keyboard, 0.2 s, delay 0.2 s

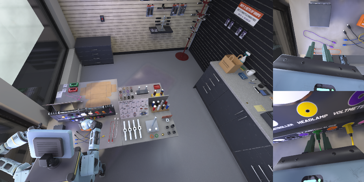R -646 1590 581, -10 78 61, 99 0 16, 26. L -982 1396 334, 0 100 8, 100 0 -3, 26. Base. Camera 1642, 3 82 57, 100 -3 0

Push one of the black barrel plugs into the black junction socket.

R> a12 r28 s38 q8
